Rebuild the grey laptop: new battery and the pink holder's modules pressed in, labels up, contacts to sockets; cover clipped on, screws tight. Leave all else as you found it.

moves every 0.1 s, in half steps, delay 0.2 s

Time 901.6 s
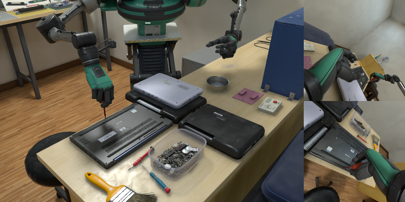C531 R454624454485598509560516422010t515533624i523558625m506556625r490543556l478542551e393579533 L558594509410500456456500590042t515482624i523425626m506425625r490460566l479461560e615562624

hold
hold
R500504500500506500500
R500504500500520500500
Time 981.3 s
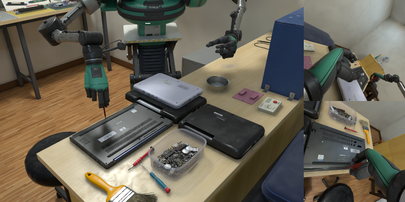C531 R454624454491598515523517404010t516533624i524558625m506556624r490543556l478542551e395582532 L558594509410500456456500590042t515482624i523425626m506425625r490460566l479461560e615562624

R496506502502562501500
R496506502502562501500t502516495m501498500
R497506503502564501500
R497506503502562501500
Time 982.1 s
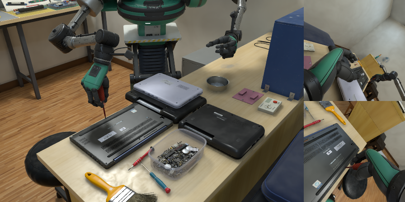C531 R453624455506598517442517420010t516533624i524558625m506556625r490543556l478542551e406589527 L558594509410500456456500590042t515482624i523425626m506425625r490460566l479461560e615562624

hold
hold
R500494500
R500486500502492501500
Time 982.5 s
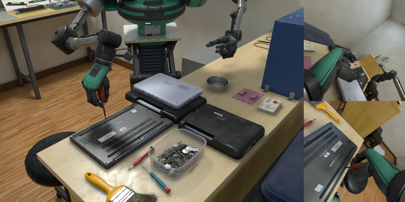C531 R453624455507598516435517426010t516533624i524558625m506556625r490543556l478542551e408590526 L558594509410500456456500590042t515482624i523425626m506425625r490460566l479461560e615562624

R501486498500456500500
R504492498500418500500m500497498
R503498500500398500500e445470527
R504498501500392500500
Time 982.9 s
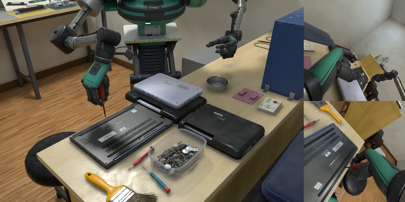C531 R453623454505598517445517418010t516533624i524558625m507556625r490543556l478542551e406589527 L558595508410500456456500590042t515482624i523425626m506425625r490460566l479461560e615562624

R504500501500392500500
R506500499500392500500
R506498499500394497500
R506496502500394497500
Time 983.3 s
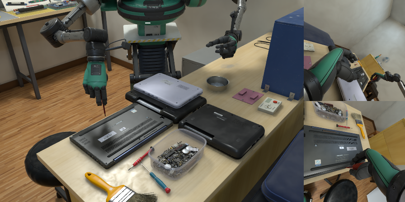C531 R454623454490598517516518403010t516533624i524558625m507557625r490543556l478542551e396583532 L558594509410500456456500590042t515482624i523425626m506425625r490460566l479461560e615562624

R503498503498394499500
R503500503498392499500
R503498503501392498500
R503498503501394498500
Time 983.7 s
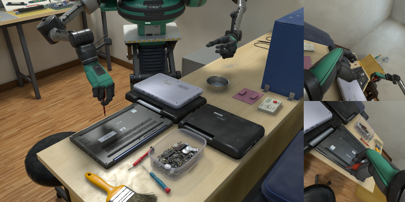C531 R454622454482598506579518442010t516533624i524558625m507557625r490543556l478542551e394580531 L558594509410500456456500590042t515482624i523425626m506425625r490460566l479461560e615562624

R502498504498394499500
R501500506498394499500
R499500504500394500500
R497500503502394501500
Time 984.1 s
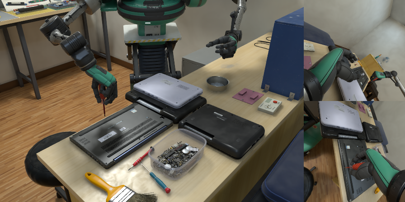C531 R455622455484598491597518515010t516533624i524558625m507557625r490543556l478542551e401579524 L558595508410500456456500590042t515482624i523425626m506425625r490460566l479461560e615562624

R496500502499392502500
R496500502499400502500e535466464
R499500502502436501500
hold
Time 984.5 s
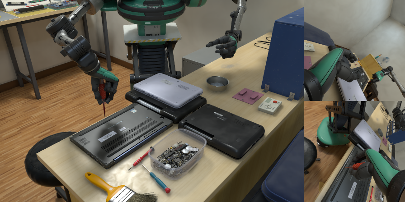C531 R455623455495598482559517579010t516533624i524558625m507557625r490543556l478542551e410576516 L558595508410500456456500590042t515482624i523425626m506425625r490460566l479461560e615562624

hold
R498500499499500502500
hold
R500500500
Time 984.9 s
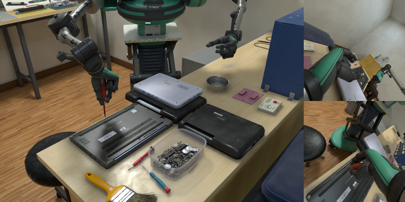C531 R455623455500598482535517592010t516533624i524558625m507557625r490543556l478542551e413573512 L558595508410500456456500590042t515482624i523425626m506425625r490460566l479461560e615562624

R500506500
R500512500
hold
hold
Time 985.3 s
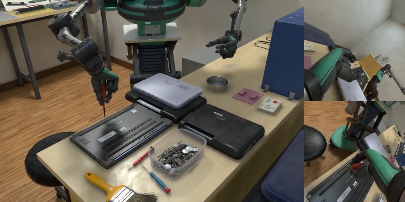C531 R455623455500598482535517592010t516533624i524558625m507557625r490543556l478542551e413573512 L558595508410500456456500590042t515482624i523425626m506425625r490460566l479461560e615562624

hold
hold
R499500502
hold
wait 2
